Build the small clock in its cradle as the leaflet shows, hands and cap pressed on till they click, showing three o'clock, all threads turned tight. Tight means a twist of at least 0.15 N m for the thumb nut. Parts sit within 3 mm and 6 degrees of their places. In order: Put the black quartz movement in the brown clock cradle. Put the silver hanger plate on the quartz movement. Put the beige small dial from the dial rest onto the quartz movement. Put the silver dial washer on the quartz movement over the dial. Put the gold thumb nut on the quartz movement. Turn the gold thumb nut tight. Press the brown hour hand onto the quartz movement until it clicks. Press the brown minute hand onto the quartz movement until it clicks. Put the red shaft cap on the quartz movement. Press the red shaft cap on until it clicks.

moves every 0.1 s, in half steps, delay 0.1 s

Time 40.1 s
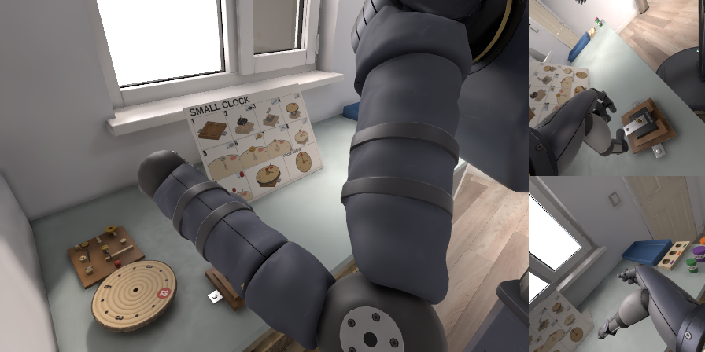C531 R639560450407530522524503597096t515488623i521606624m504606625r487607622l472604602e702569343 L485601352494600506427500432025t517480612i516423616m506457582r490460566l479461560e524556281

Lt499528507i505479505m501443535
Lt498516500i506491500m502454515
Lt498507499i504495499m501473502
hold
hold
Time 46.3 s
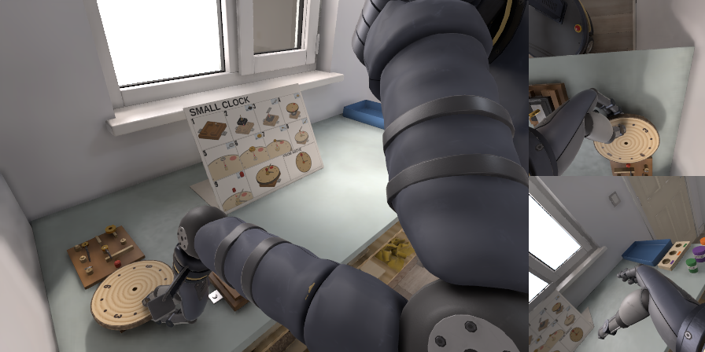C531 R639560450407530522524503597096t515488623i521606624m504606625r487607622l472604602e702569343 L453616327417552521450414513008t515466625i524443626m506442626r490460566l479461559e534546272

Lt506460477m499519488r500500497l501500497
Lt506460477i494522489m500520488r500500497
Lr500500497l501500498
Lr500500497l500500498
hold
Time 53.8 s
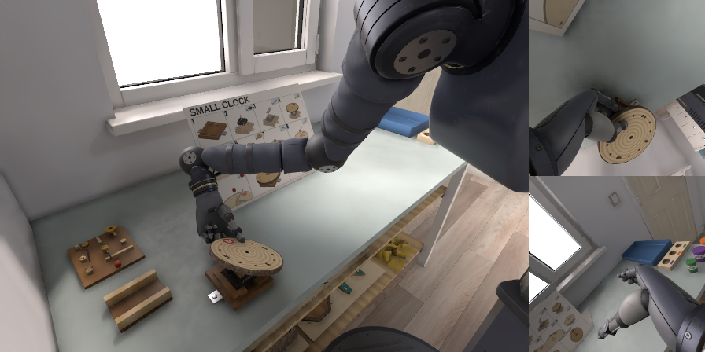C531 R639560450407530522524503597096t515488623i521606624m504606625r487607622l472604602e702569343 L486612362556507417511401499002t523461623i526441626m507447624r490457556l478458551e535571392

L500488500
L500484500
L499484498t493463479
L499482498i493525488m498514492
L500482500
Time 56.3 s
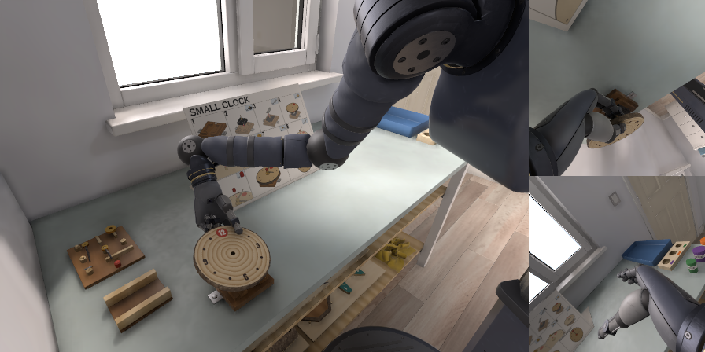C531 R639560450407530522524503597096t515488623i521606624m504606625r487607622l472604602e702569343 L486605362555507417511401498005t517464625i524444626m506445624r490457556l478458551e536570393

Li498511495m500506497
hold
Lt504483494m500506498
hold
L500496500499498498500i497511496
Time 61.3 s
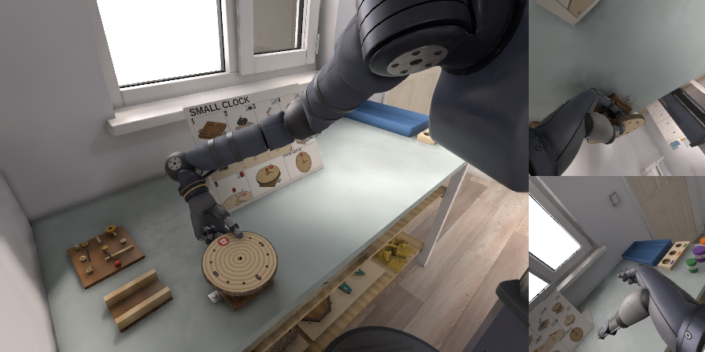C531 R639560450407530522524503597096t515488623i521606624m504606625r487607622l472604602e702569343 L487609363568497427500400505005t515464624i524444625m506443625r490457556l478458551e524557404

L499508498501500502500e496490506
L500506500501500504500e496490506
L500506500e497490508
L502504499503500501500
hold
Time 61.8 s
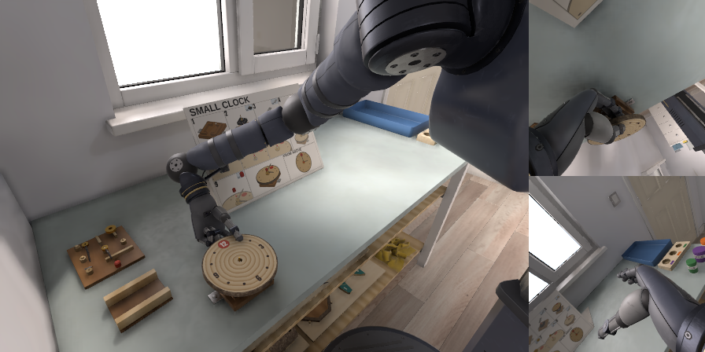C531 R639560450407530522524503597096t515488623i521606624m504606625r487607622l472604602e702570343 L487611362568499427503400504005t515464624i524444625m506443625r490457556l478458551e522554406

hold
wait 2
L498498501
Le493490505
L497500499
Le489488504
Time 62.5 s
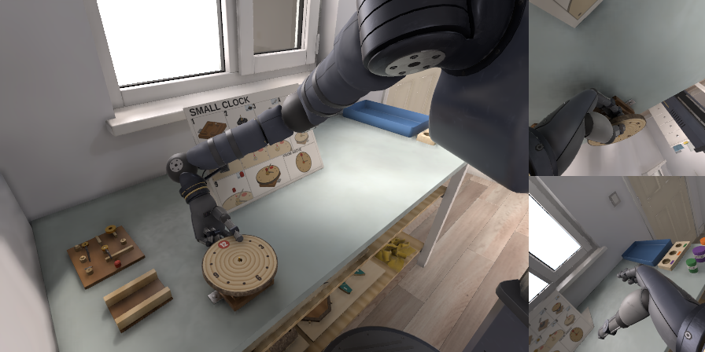C531 R639560450407530522524503597096t515488623i521606624m504606625r487607622l472604602e702569343 L487611362568499427503400503005t515464624i524444625m506443625r490457556l478458551e522553407

hold
L503500501
L503500501
L501500502
L498500501
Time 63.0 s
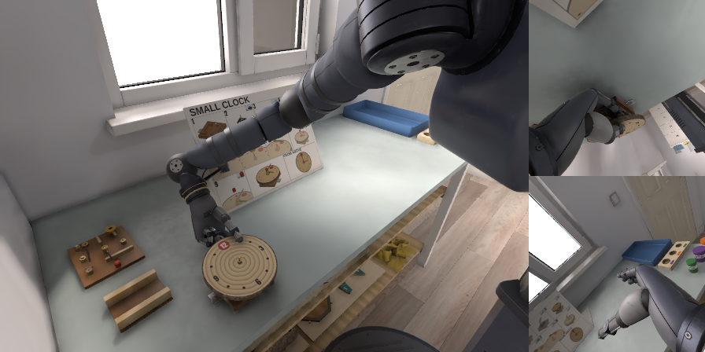C531 R639560450407530522524503597096t515488623i521606624m504606625r487607622l472604602e702569343 L487611363568500427503400503005t515464624i524444625m506443625r490457556l478458551e521551407

L497500499
L499500498
L501500497
L502500499
hold
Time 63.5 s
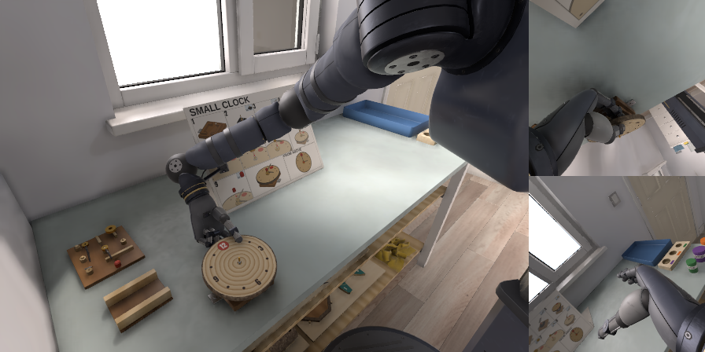C531 R639560450407530522524503597096t515488623i521606624m504606625r487607622l472604602e702569343 L487611362568500427503400503005t515464624i524444625m506443625r490457556l478458551e521551407

hold
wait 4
L501500502503500503500t502491498i499504499m500504499
L501500502509498507500t501500500i500501500m500501500
L501500502513498512500t500501500i500498500m500499500
L503502501515500511500t500502500i500497500m500497500
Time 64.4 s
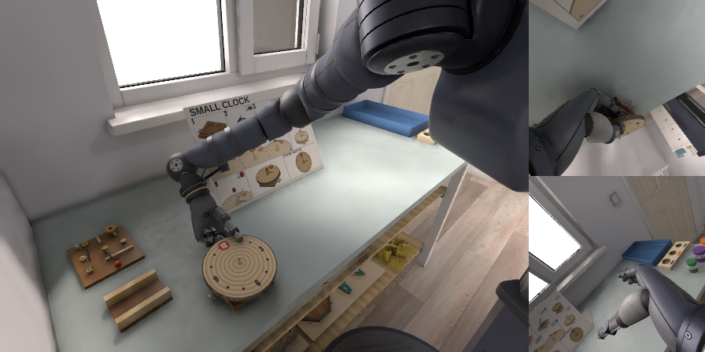C531 R639560450407530522524503597096t515488623i521606624m504606625r487607622l472604602e702569343 L487612363568504427505400500007t515465625i524444626m507443625r490457556l478458551e522551408

L503502501515500511500t500503500i500496500m500496500
L503502501516498513500t500507500i500492500m500493500r500501502l500501501
L501500502516498513500t500506500m500493500r500502506l501502505
L501502502515498511500m500492500r500502506l500501503
L501504502515500511500m500492501r500503504l501501505
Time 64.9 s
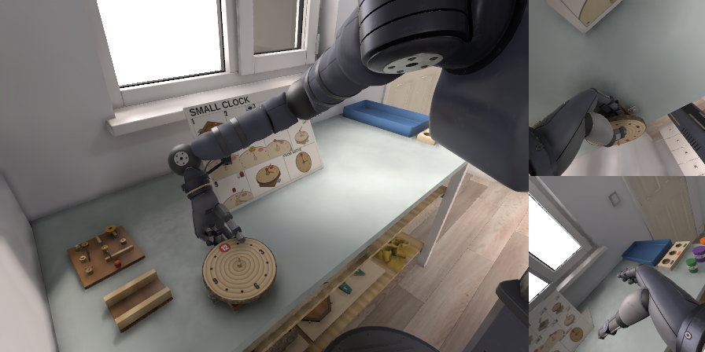C531 R639560450407530522524503597096t515488623i521606624m504606625r487607622l472604602e702569343 L487612363568522430517403486019t515472625i524436625m506439624r490459558l478459553e525547412

L501504504515500511500i499499500m500491502r500500504l501501504
L501504504515498511500m500489503
L503504501515498511500r500499503e506484511
L501502502512500510500m500492502l500500501
L496502506510500509500
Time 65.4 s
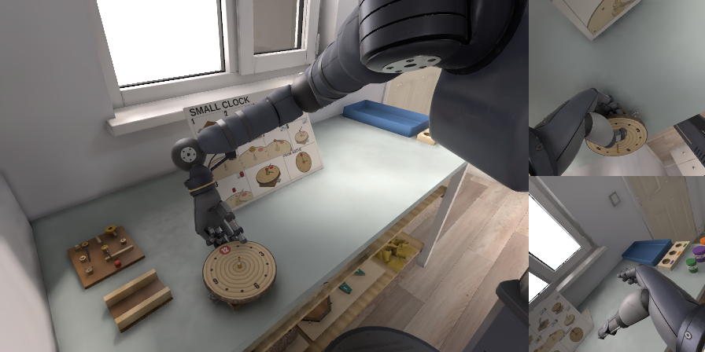C531 R639560450407530522524503597096t515488623i521606624m504606625r487607622l472604602e702569343 L488614364565540435529408472024t515473624i523434625m506434624r490460565l479461559e528543414

L486502514
L476500522
L478484521m500500501
L488464513m500505499
L496444506m500506499
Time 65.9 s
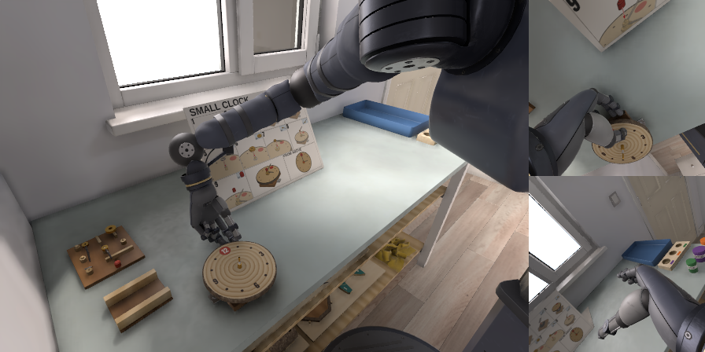C531 R639560450407530522524503597096t515488623i521606624m504606625r487607622l472604602e702569343 L484613368563545437532411468027t515473624i523434625m506427626r490460566l479461559e526541415

L500432500
L500444500
L500466500
L500484500
hold
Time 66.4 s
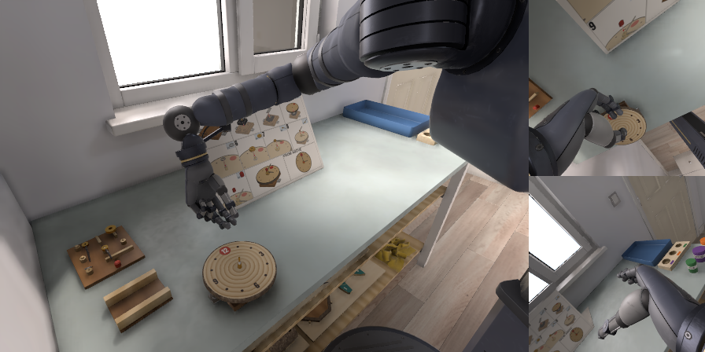C531 R639560450407530522524503597096t515488623i521606624m504606625r487607622l472604602e702569343 L483599369563545437533411468024t515473624i523434625m506433625r490460566l479461559e527534418

hold
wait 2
Lt500501500i500498500m500501499
Lt500509501i499488502m499509494
Lt500523502i497474502m499519478
Lt500532500i496467499m500519463
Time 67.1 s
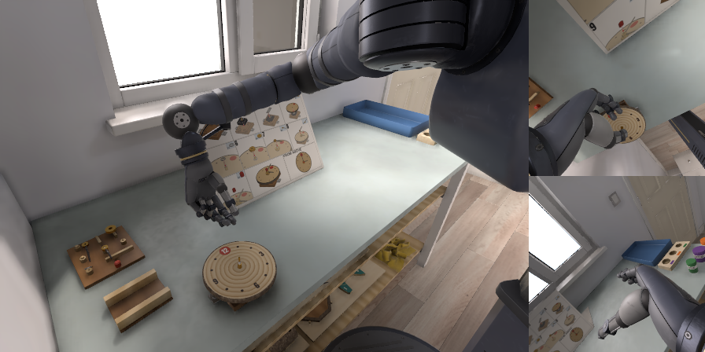C531 R639560450407530522524503597096t515488623i521606624m504606625r487607622l472604602e702569343 L483598369563545437532411468031t515478625i523425627m505440621r490460566l479461559e527534418

Lt500529497i494474496m500510462
Li494487496m501504474
Lm501501489
Lm501501495
hold
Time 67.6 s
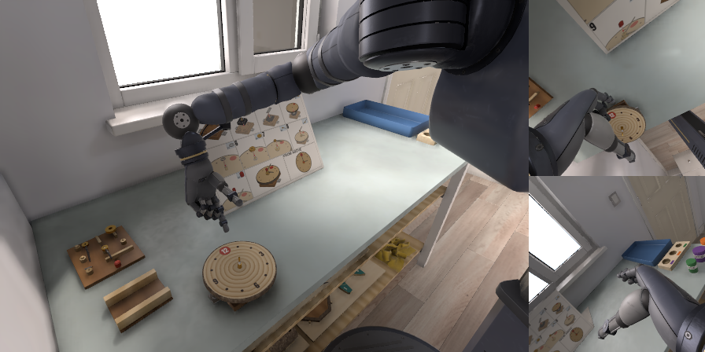C531 R639560450407530522524503597096t515488623i521606624m504606625r487607622l472604602e702569343 L483598369563545437532411468071t515512623i515394624m506456575r490460566l479461559e527534418

hold
L493500498499498503500t500494502i500512502
L483502496498496507500t500489501i500518498
L467506491494494513500t500489501i500515496
L455508489491492521500t500490499i500513486
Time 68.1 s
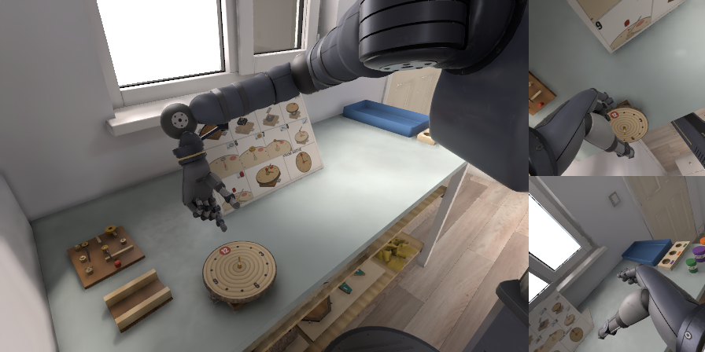C531 R639560450407530522524503597096t515488623i521606624m504606625r487607622l472604602e702569343 L481599368563547438536412470055t515504625i515410624m507456574r490460566l479461559e526535418

L444510487488488526500t500491494i501512485
L438512483487486528500t500489487i501510489e479514489
L433512482487486528500t501489484i502509496
L434510484487486528500t501489488
L436510484487486528500t502488494i501505500
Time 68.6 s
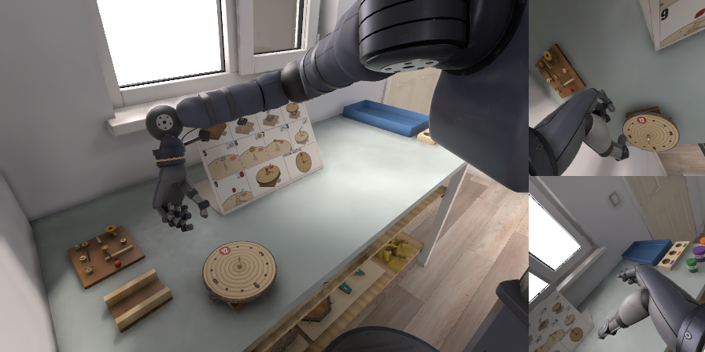C531 R639560450407530522524503597096t515488623i521606624m504606625r487607622l472604602e702569343 L464602364558554439560421486029t516486610i517428608m507456574r490460566l479461559e521539415

L436512484488484530500t501489498i500504500
L436512484488484530500t500498499i500501499
L433512482487484528500t499500499i500503499m500500499r500500499l500500499
L433512482489482528500t500501500i500501500m499500500r500500501l500500501
L434512484490482530500t501497500r500500501l500500501
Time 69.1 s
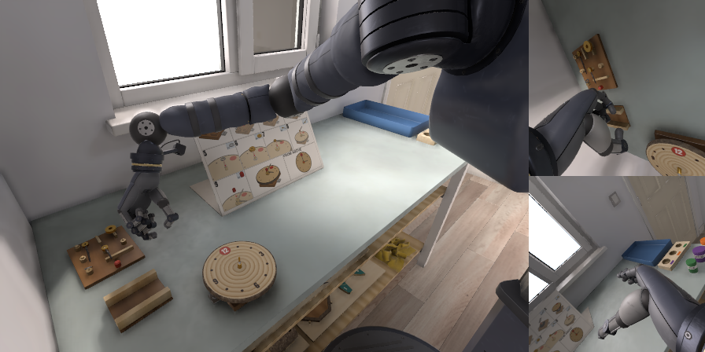C531 R639560450407530522524503597096t515488623i521606624m504606625r487607622l472604602e702569343 L445605360551562441579439505017t516477606i517433607m507456574r490460565l478461559e515546409

L436510484490482530500m500500501
L436510484489482528500t500497499i500504499m500500499r500500499l501500499
L436510484492482529500t500498500i500501500m501500500r500500499l501500500e465514469
L436512484492480529500t500498499i500503499l500500499e464512467
L435514482492480529500t500499501i500499501m500500501l500501500e460512462
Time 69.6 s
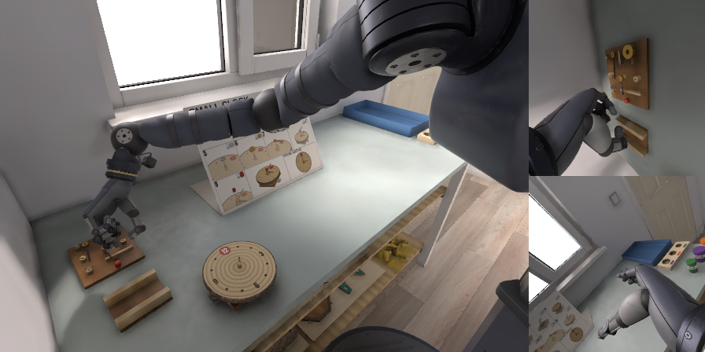C531 R639560450407530522524503597096t515488623i521606624m504606625r487607622l472604602e702569343 L425609355543570444590466528012t517473606i518435607m507456574r490460566l479461559e504552399

L435512482493480526500e458512456
L439510485495480526500r500500501e454508453
L446514486494482524500i500499500e457504454
L460522490496488519500l500499500
L474528493498492511500
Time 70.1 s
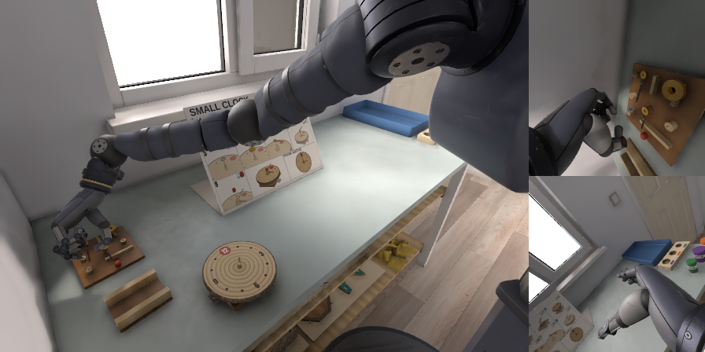C531 R639560450407530522524503597096t515488623i521606624m504606625r487607622l472604602e702569343 L411613352537575446589487543012t517472607i518434608m506456574r490460566l479462559e494553388

L486526497498496507500
L496520500
hold
hold
hold
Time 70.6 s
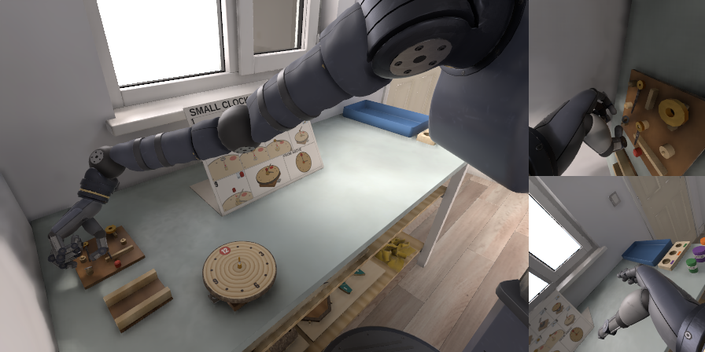C531 R639560450407530522524503597096t515488623i521606624m504606625r487607622l472604602e702569343 L408618351535576446589491546012t517472607i518433608m506456574r490460566l479461559e490554382

hold
hold
L500510500
L500518500
L501518497502500499500
L502516499
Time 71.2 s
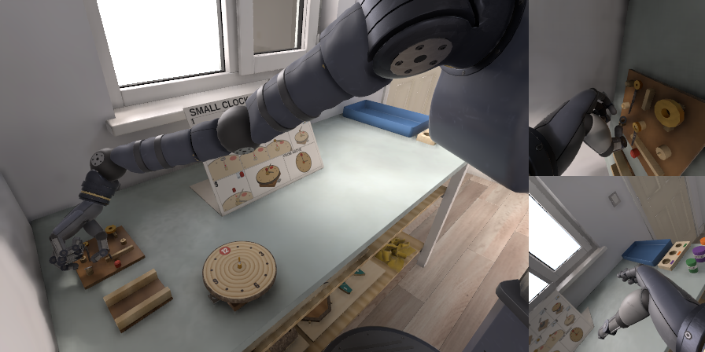C531 R639560450407530522524503597096t515488623i521606624m504606625r487607622l472604602e702569343 L408620351535576446589491546012t517472607i518433608m506456574r490460566l479461559e489555381

hold
L500502500
hold
Lt500495500i500505500
hold
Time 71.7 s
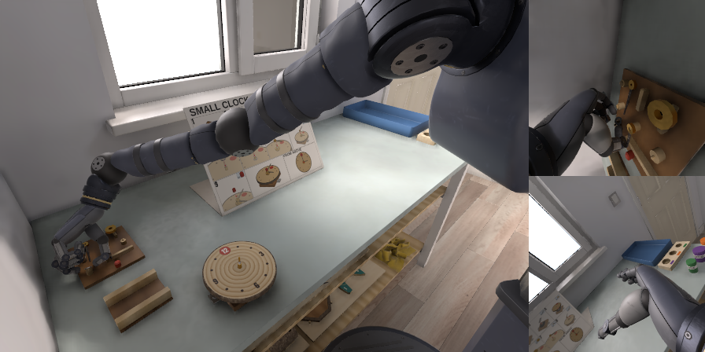C531 R639560450407530522524503597096t515488623i521606624m504606625r487607622l472604602e702569343 L408622351536577447589491545011t517471607i518434608m506456574r490460566l479461559e489555380

Li500505500
Li501505500
Li501505500
Lt501498500i501505500
Lt500497500i500505500
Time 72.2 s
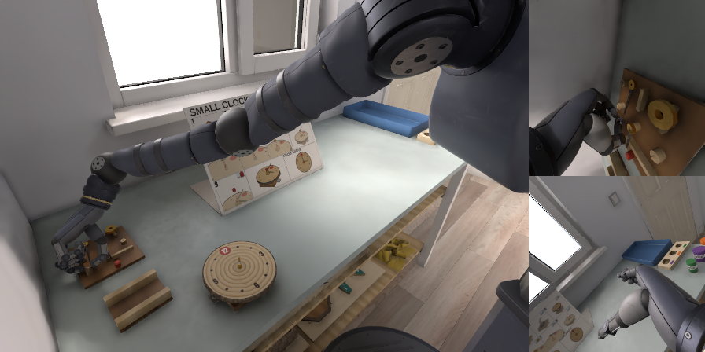C531 R639560450407530522524503597096t515488623i521606624m504606625r487607622l472604602e702569343 L408622351536577447589491545003t517467607i519442608m506456574r490460566l479461559e489555380

Lt501500499i500501499r500500499
Lt500498497i500502497m500500497r500500497l500500498
Li501502498
Lt500496498i500503499m500500497r500500497l501500497
Lm500500497r500500497
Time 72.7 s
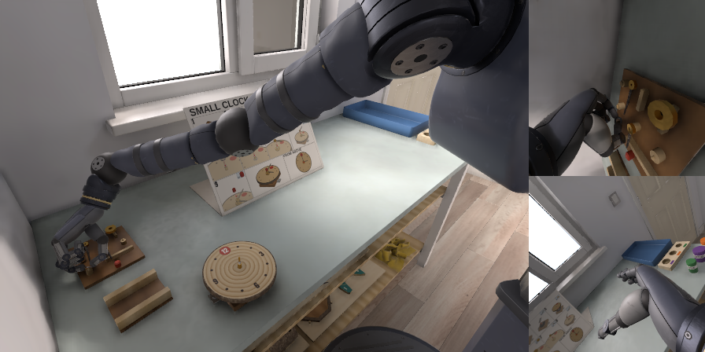C531 R639560450407530522524503597096t515488623i521606624m504606625r487607622l472604602e702569343 L408622351536577447589491545002t517467606i519443607m506456572r490460564l479461558e489555380

Lm500500497r500500497l500500498
Lm500500497l500500498
hold
L500494500m500500498r500499498l500499499
L500484500
L500472500
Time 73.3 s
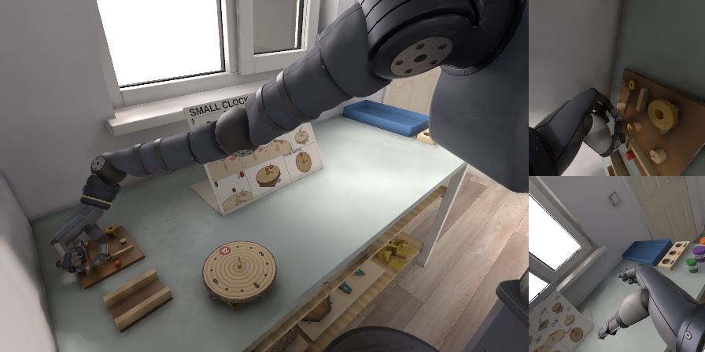C531 R639560450407530522524503597096t515488623i521606624m504606625r487607622l472604602e702569343 L408621351536577447589491545002t517467607i519443607m506456567r490460560l479460554e489555380

L501460502
L504442499
L506422493501496502500e517480540
L521418481504488505500e520476546
L540430465507480506500
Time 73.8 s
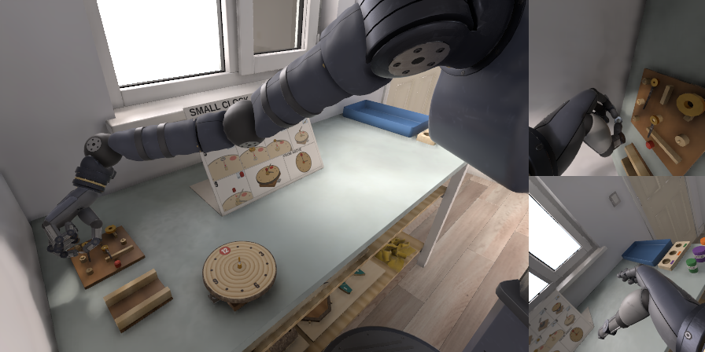C531 R639560450407530522524503597096t515488623i521606624m504606625r487607622l472604602e702569343 L409608350535577448588491546002t517467607i519443607m506456567r490459559l478460554e492552388

L555446453509472507500
L563454451511466511500
L567460451511464513500
L573464455511462513500
L575468461509460514500
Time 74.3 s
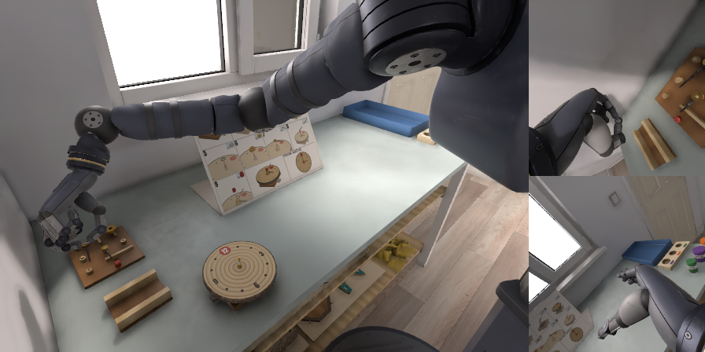C531 R639560450407530522524503597096t515488623i521606624m504606625r487607622l472604602e702569343 L424593339539585466574493567002t517467607i519443607m506456567r490459559l478460554e499549397

L579476466508458514500e523488526
L580484474508458516500
L583490481506458517500
L584498490504458518500
L585506498504458518500
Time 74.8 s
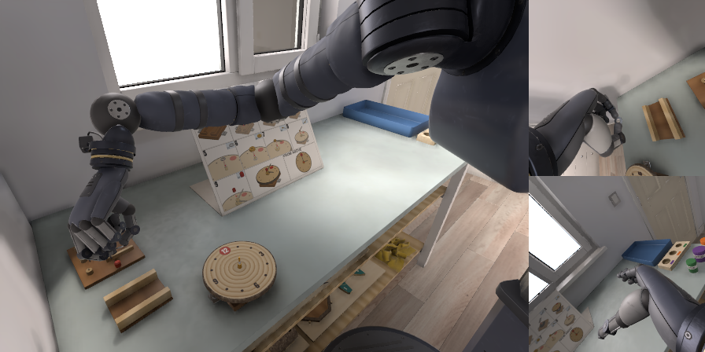C531 R639560450407530522524503597096t515488623i521606624m504606625r487607622l472604602e702569343 L445587332534593488543495590002t517467607i519443607m506456567r490459559l478460554e506547404

L584516507503458518500
L582522514501460519500
L581528521498460518500
L579534528498462518500e574492526
L577540533497464516500e567464535
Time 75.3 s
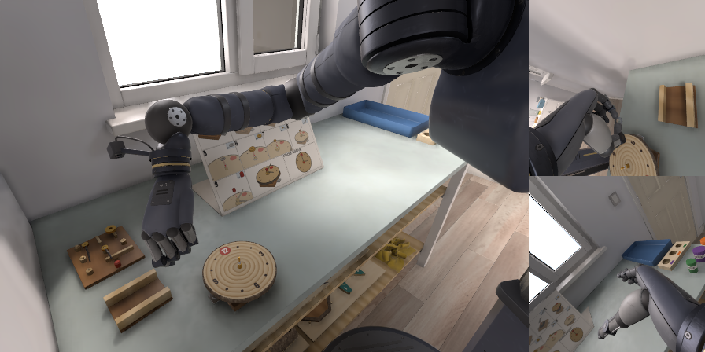C531 R639560450407530522524503597096t515488623i521606624m504606625r487607622l472604602e702569343 L468592335518598501506498600002t517467607i519443607m506456567r490459559l478460554e523547411

L574544536497464514500e552438542
L566544539495466515500e539432536
L555542539494472513500e532440528
L544532531497478508500e520456518
L529522521498486505500e511470511
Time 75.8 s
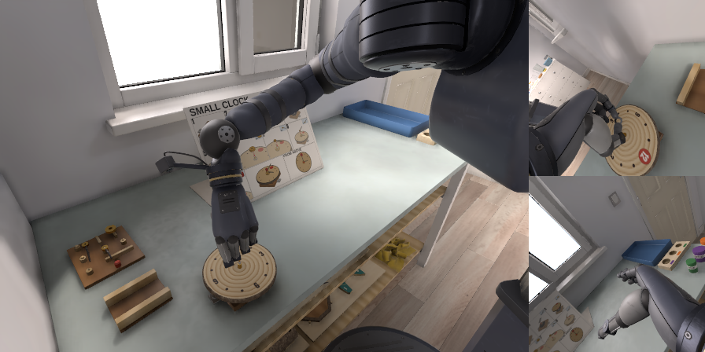C531 R639560450407530522524503597096t515488623i521606624m504606625r487607622l472604602e702569343 L486604345503600501475500597002t517467607i519443607m506456567r490459559l478460554e537533420

L515512511499492503500e504484505
Le501494502
hold
hold
hold
hold
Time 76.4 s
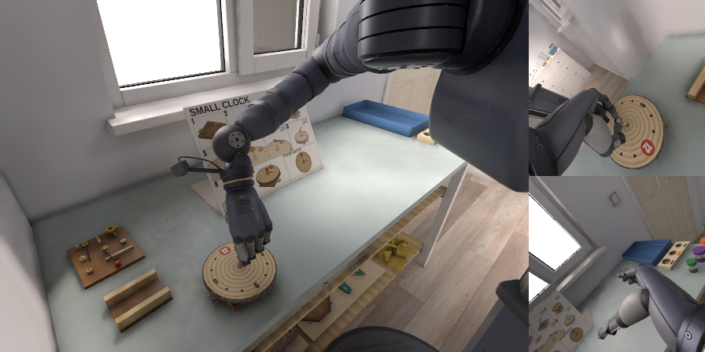C531 R639560450407530522524503597096t515488623i521606624m504606625r487607622l472604602e702569343 L490607348500600500468500595002t517467607i519443607m506456567r490459559l478460554e539529422

L500500500498500507500e507494502
L500502500497500514500e515488505
L501502502496500517500e515482507
L501502502494500517500e513480506
L501502502494500519500e513476506
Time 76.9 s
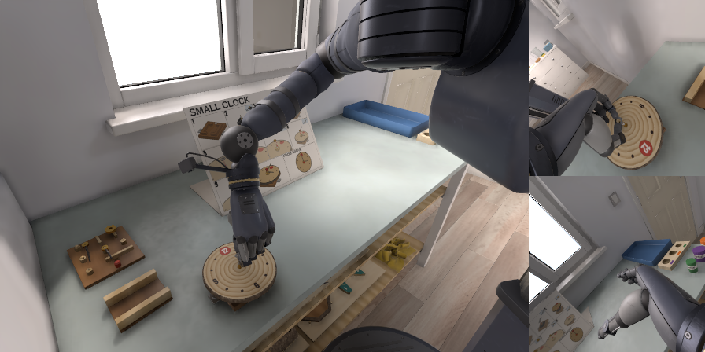C531 R639560450407530522524503597096t515488623i521606624m504606625r487607622l472604602e702569343 L490607348489599496468500595002t517467607i519443607m506456567r490459559l478460554e542526423

L501504502494500519500e512480504
L502510499496500512500e505490502
L502518499498500505500e496498501
L500524500499500503500e487502501
L500522500e485502499
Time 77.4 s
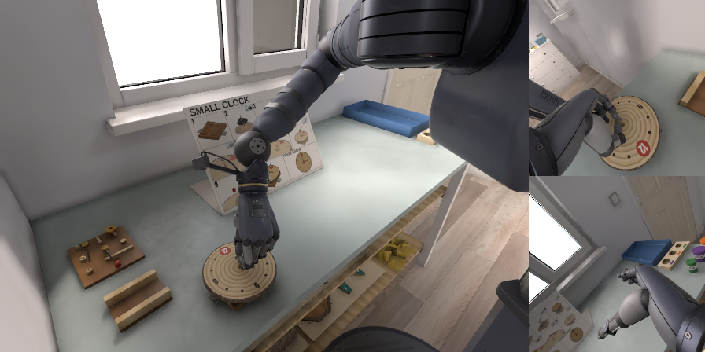C531 R639560450407530522524503597096t515488623i521606624m504606625r487607622l472604602e702569343 L490610348479598494468499595002t517467607i519443607m506456567r490459559l478460554e543523423

L500512500e485498499
L501504502e485490501
L501502502e484486502
L498502501e481488501
L497502499e481490501
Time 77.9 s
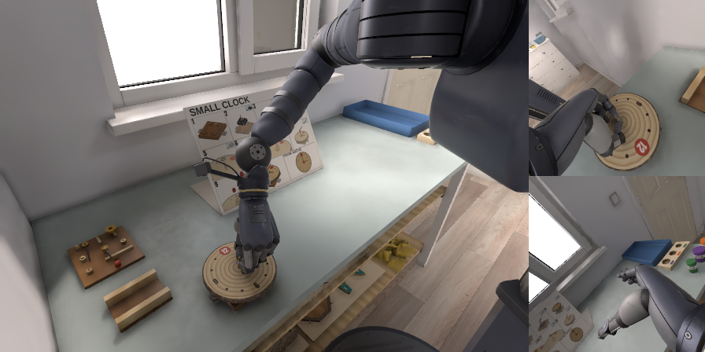C531 R639559450407530522524503597096t515488623i521606624m504606625r487607622l472604602e702569343 L490613348479597493469499595002t517467607i519443607m506456567r490459559l478460554e538521424

L497500497e482486503
L501500497e483488500
L504500499e485486501
L503500501e487488501
L499500503e487492499
